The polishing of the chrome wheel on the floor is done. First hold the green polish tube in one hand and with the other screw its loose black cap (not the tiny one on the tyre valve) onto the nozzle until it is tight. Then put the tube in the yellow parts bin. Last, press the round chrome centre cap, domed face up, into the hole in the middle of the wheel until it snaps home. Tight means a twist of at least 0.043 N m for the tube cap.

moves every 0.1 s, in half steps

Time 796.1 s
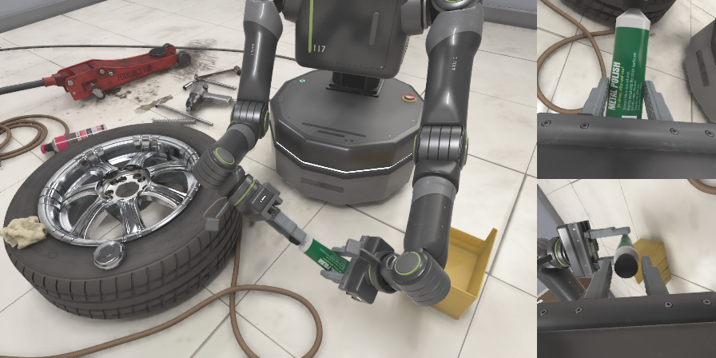C544 R512642357573559467462576552038e485627444 L527656352449565556550470581044e584611388

R500498500436450523500
R500498500436450523500
R501498501435448524500
R500498503435448524500
R499498501436450523500
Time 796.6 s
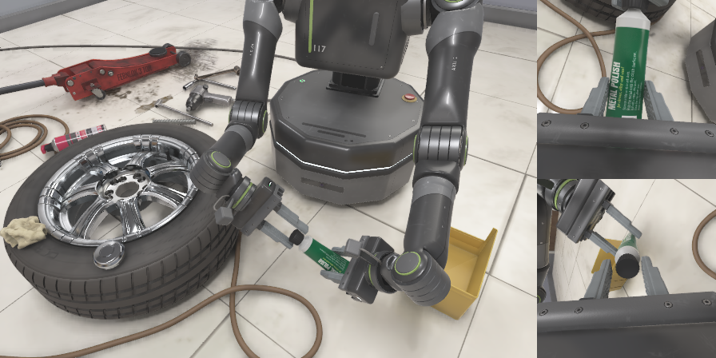C544 R512642357577556468437573476038e483627444 L527656352449565556550470581044e584611388

R499500501437450524500
R501498501436450526500
R501496501436450526500
R501498501436450526500
R500498500433450526500
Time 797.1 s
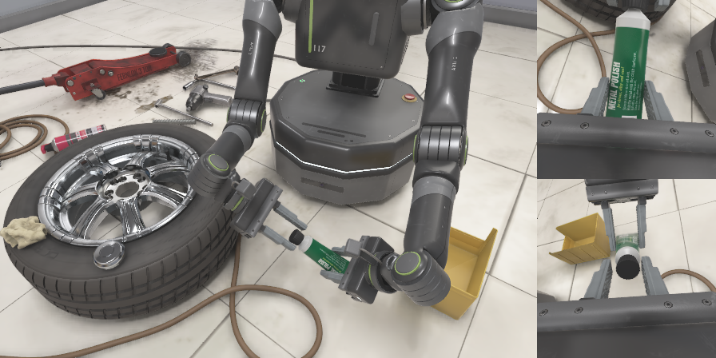C544 R512642357578556471452524416038e483625443 L527656352449565556550470581044e584611388

R500498500433450526500
R500498503436452526500
R500500503439454525500
R501500501446460521500
R500498500458470516487
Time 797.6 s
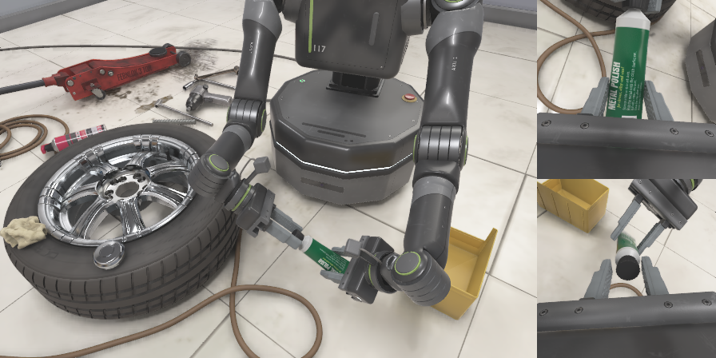C544 R512642357577557472493465407038e483624442 L527656352449565556550470581044e584611388

R500498500476484511500
R501498501492494503500
R500498503
hold
hold
R499498501500500500496
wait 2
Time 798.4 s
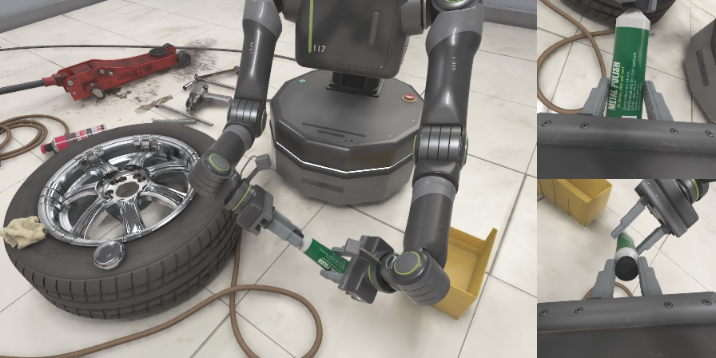C544 R512642357577557472498458409028e483624442 L527656352449566556550470581044e584611388

R501498501517512494500
R501498501535526488500
R501498501549536482500
R500498503558544477500
R499498501564548477500
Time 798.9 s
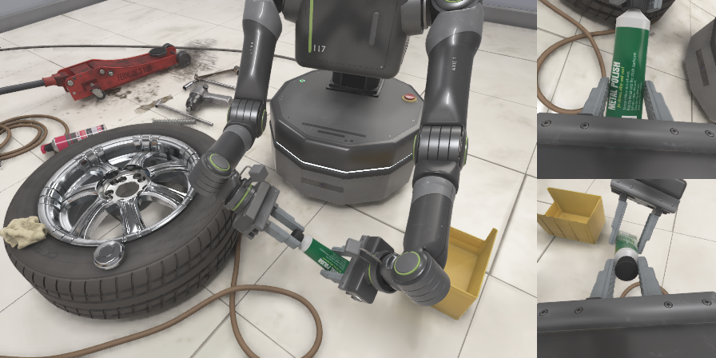C544 R512642357577557472465501406028e483625442 L527656352449566556551470581044e584611388

R499498501564548477500
R500498503564546477500
R500498503564548477500
R500498503564548477500
R501498501564548477500
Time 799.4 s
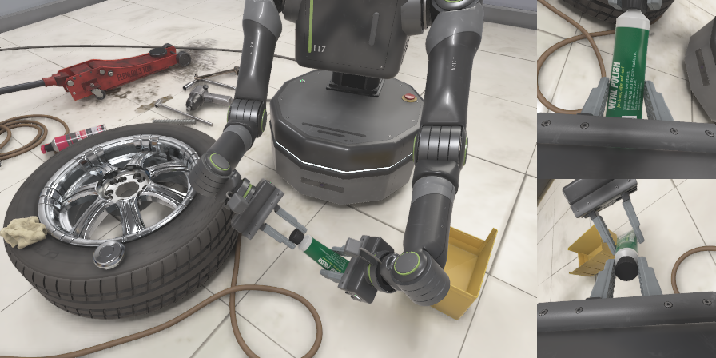C544 R512642357577557472437559450028e483625442 L527656352449565556551470581044e584611388

R501498501564548477500
R500498503564546477500
R500498503564548477500
R500498503564548477500
R501498501564546477500
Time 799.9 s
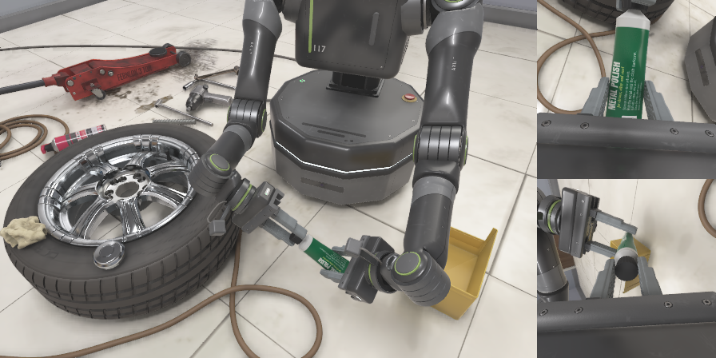C544 R512642356577557472448582524028e483624442 L528656352449565556552470580044e584611388

R501498501564546477500
R500498503564548477500
R500498503564548477500
R500498503564548477500
R501498501564546477500
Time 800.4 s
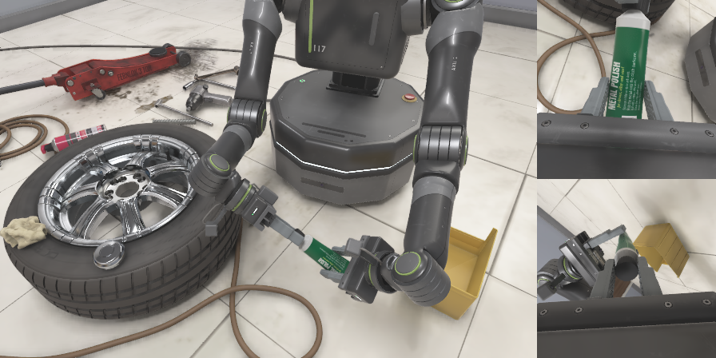C544 R512642356577557472490554583028e483624442 L528656352449565556551470581044e584611388

R501498501564546477500
R500496503564548477500
R502496504564548477500
R501498501564546477500
R501498501564546477500
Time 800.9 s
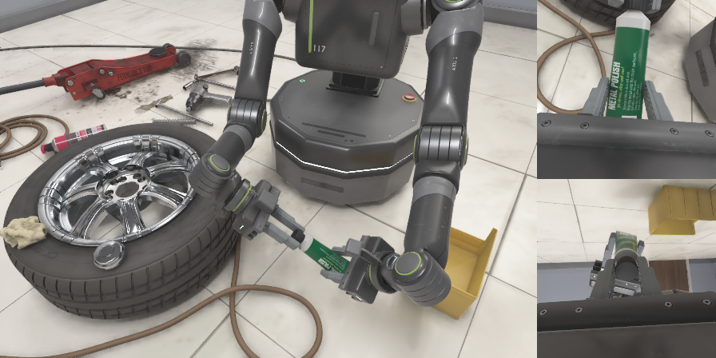C544 R512642356577557472538493592028e483624442 L528656352449565556551470581044e584611388

R500496503561546477500
R500496503553540481500
R501498501540530485500
R501498501522516490500
hold
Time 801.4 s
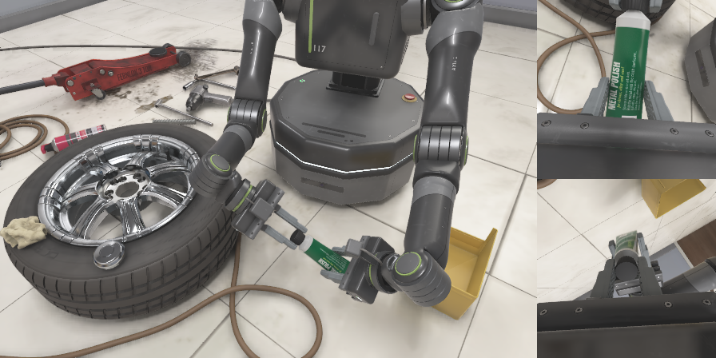C544 R512642356577557472558456569028e483624442 L528656352449565556551470581044e584611388

hold
R500496503500500500500
hold
R501498501506504497500
R500498500517512494500
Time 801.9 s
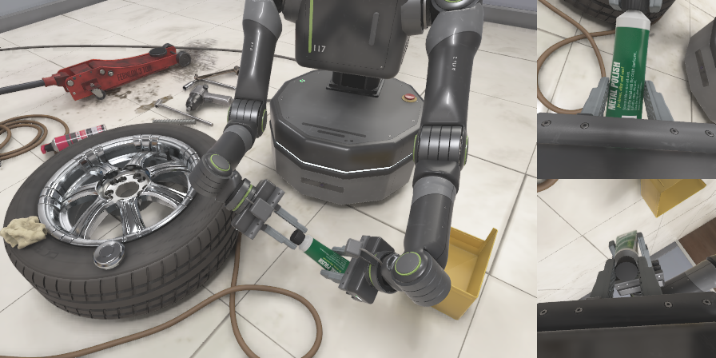C544 R512642356577557472559453566028e483625442 L528656352449565556551470581044e584611388

R500498500527520492500
R500496503533526487500
R500498503535526486500
R499498501532524489500
R499498501522516493500
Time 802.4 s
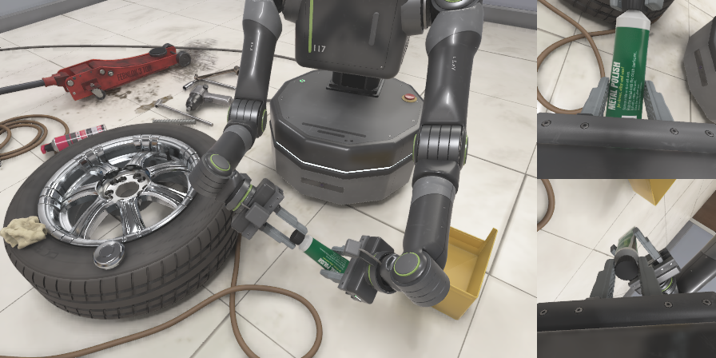C544 R512642356577558472564432536028e483625442 L528656352450565557551469580044e584611388

hold
R499498501504502498500
hold
hold
R500498503501502499514
hold
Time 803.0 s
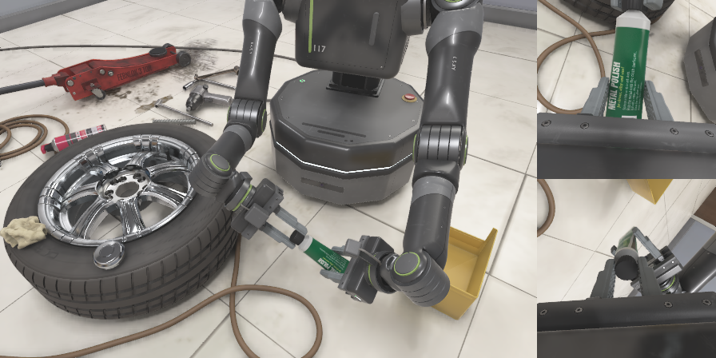C544 R512642356577558472564431533028e483624442 L527656352450565557551469580044e584611388

hold
hold
R500498500500500500500
hold
R492492503 L510498504500496497500
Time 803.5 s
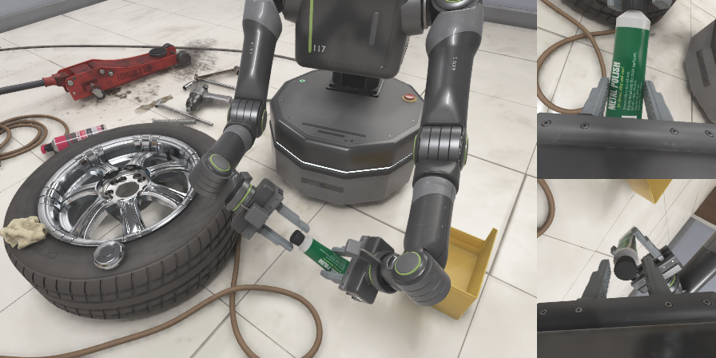C544 R512642356577557472564431533042e483624442 L528656352449566556550470581044e584611388

R476480511 L527504509498490493500
R461476513490492508500 L550512513495480487500
R448480512475476521500 L570516518495472482500
R444490511462462533500 L586520522496466478500
R448498507455454540500 L590522523495464476500
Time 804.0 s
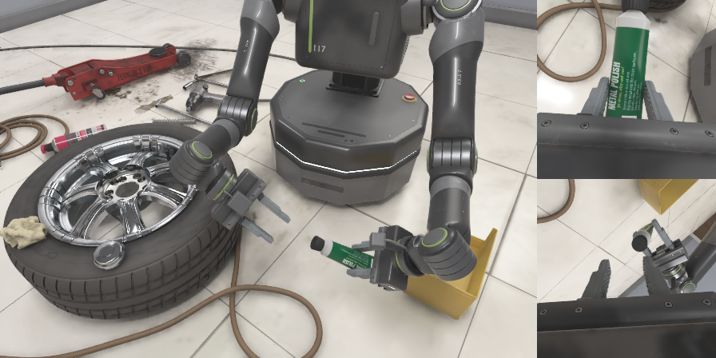C544 R501638359572564474566448554042e476622442 L543660355449575542526468591044e601629398

R451504504452450543540 L593522523495464476500
R452506502451450542540 L594522521495464476500
R452506502452450543540 L595522524495462476500
R451504504455448543540 L593522525495462476500
R449504502458444543530 L592524527493462478500
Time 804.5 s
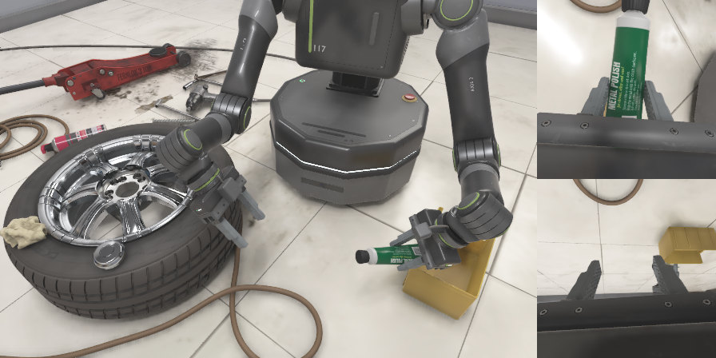C544 R487639360555579473538505592074e472620442 L569667362457588519484472595044e624639414

R450504501461442543500 L591524528492462482500
R452504502464440543500 L589524533491460483500
R451504504467438543500 L588524537491460483500
R449504502469438542500 L585526540490460488500
R449504502472438545500 L584526544488458489500
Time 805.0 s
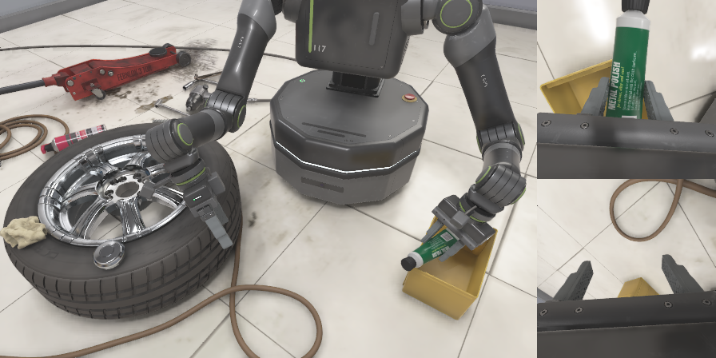C544 R473641360537588471473540587090e469619442 L594674371469595496446485583044e649640434

R451504504477436546500 L581526544488460489500
R451502504479436546500 L580524543488460489500
R451502504484434545500 L568520538488466492500
R451504504486432545500 L551516530490474493500
R449502502489432544500 L532510518494484495500
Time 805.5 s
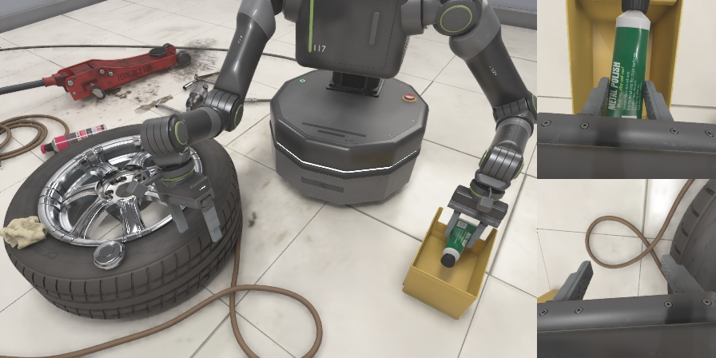C544 R459642361515594470414527543090e467618443 L614681382481596477420499560044e665633455

R449502502492432544500 L515502508
R449502502498432544500
R451502504502432545500 L500498500500500500500
R451500504505432545500
R451500504506432544500
